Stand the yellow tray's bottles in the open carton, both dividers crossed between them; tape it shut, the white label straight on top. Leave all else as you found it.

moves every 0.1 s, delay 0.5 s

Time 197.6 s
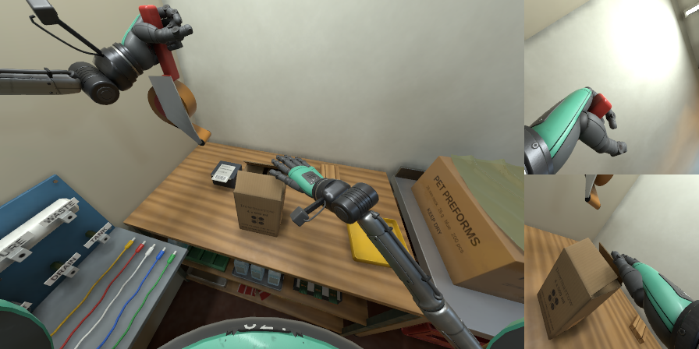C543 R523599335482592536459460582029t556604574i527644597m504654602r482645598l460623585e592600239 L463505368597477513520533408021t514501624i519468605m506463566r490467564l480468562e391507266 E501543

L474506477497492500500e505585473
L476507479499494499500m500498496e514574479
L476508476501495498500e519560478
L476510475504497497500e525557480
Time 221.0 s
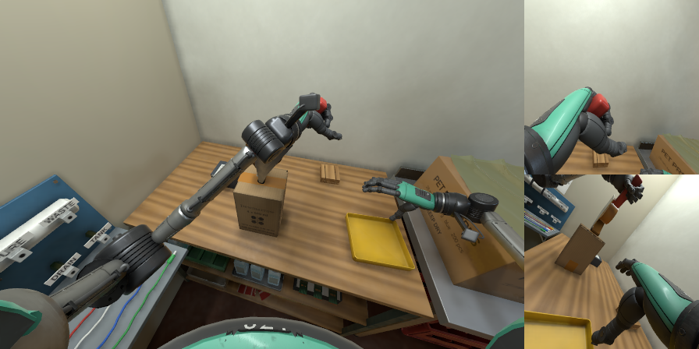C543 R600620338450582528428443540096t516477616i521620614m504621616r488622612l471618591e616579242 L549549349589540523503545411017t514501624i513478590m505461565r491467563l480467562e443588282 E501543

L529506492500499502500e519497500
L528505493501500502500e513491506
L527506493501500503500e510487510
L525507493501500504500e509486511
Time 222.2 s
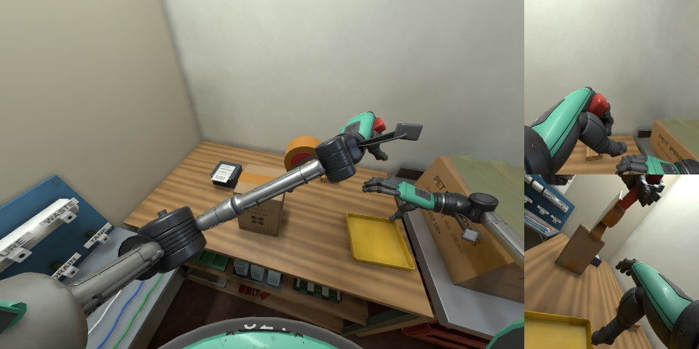C543 R600620338450582528428443540096t516477616i521620614m504621616r488622612l471618591e616579242 L580559341581553526496548413017t514501623i513478590m505461565r491467564l480468562e462578289 E501543

L498512500503500512500e502479510
L496509500502500511500m500498498e501482508
hold
hold
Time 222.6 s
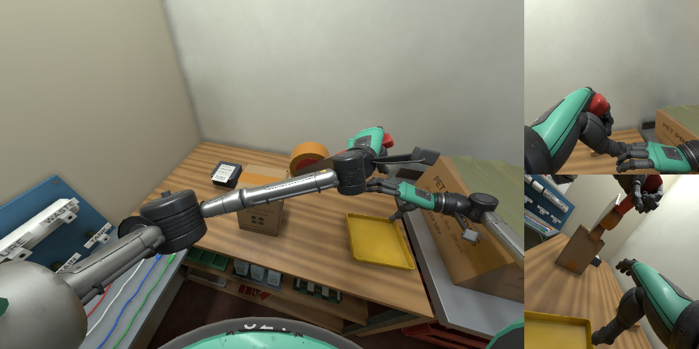C543 R600620338450582528428443540096t516477616i521620614m504621616r488622612l471618591e616579242 L584568339574561528490551414017t514501623i513478590m505461565r491467564l480468562e463571294 E501543

Lm499498496
Lm499499494
L497501501501500505500
L497508501e501490504
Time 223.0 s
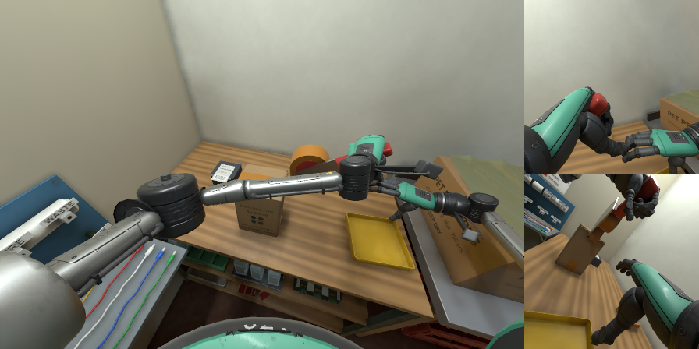C543 R600621338450582528428443540096t516477616i521620614m504621616r488622612l471618591e616579242 L585576339564570531483552416017t514501624i513478590m506461566r491467565l481468565e463564297 E501543

L497515501e500488505
L496517502501500506500
L496518502
L497517501
L496518501501501505500
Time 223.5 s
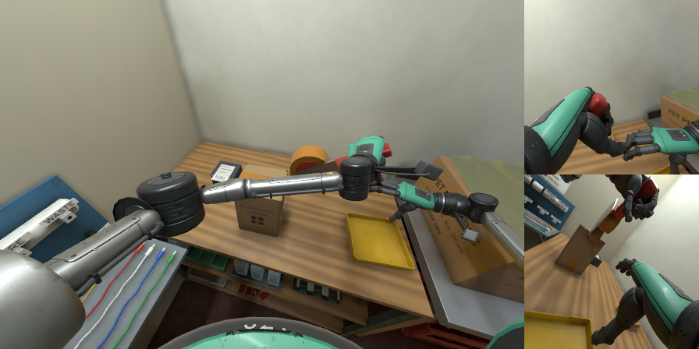C543 R600620338450582528428443540096t516477616i521620614m504621616r488622612l471618591e616579242 L585576339563571531483552416017t514501624i513478590m505461566r491467565l481468565e464563297 E501543

L496518501
L496516502501500506500
L496509501
hold
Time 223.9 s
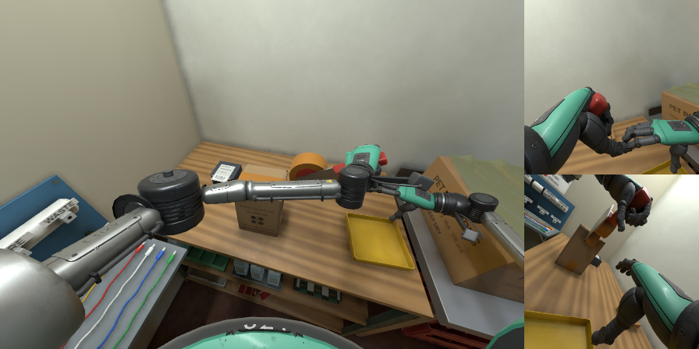C543 R600621338450582528428442540096t516477616i521620614m504621616r488622612l471618591e616579242 L585584339562572531482552416017t514501624i513478590m505461566r491467566l481468565e464563297 E501543

hold
L496499502
hold
L497498501500501503500
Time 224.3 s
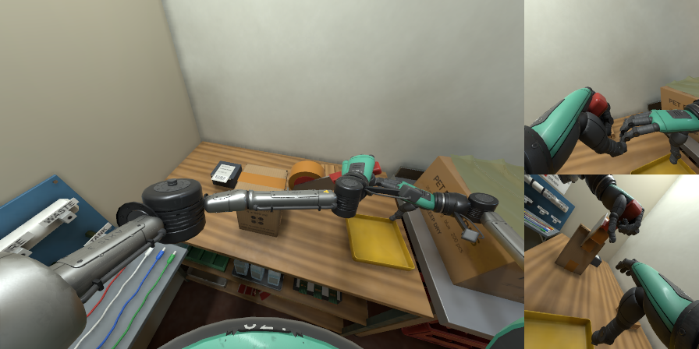C543 R600620338450582528428442540096t516477616i521620614m504621616r488622612l471618591e616579242 L585591339562572531482552416017t514501624i513478590m505461566r491467566l481468565e464566295 E501543

L501495499499501496500
L506490497498501491500
L511482495498500491500
L515475494498500493500m501497497
L516472495498501494500e511486504
L515472497498501494500e510484505
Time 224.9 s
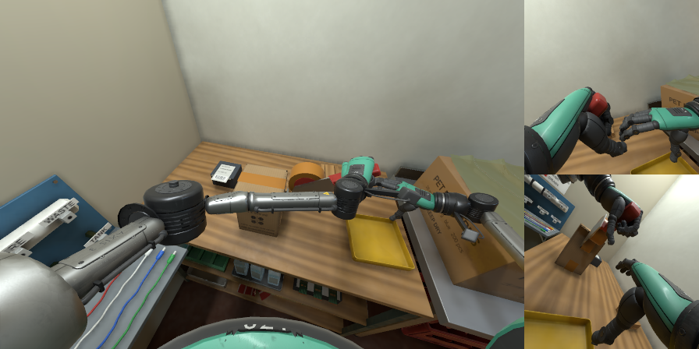C543 R600621338450582528428442540096t516477616i521620614m504621616r488622612l471618591e616579242 L585592339562572531482551416017t514501624i513478590m505461566r491467566l481468565e465567295 E501543

L514473498498500494500e511484504
L513474498498500493500m500498496e511483504
L512474498498500492500m500499495e510484504
L510477498498500494500e508487503
